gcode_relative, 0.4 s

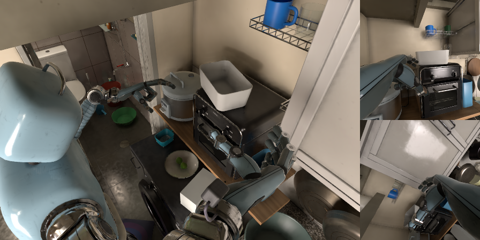R 365 -257 821, 35 93 7, 91 -33 -26, 108, tips 16 23 126, 25 155 127, 7 155 127, -11 156 122, -28 156 103. L 431 253 529, 32 -66 -68, -90 2 -44, 108, tips 17 -50 130, 27 -183 112, 6 -185 121, -9 -63 74, -21 -60 64. Camera 104 -436 1145, 39 61 -69, 83 -56 -3

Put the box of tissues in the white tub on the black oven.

T2 G91 G1 X-7.5 Y-34.7 Z-68.4 A14.8 B-4.1 C-6.4 S108.0
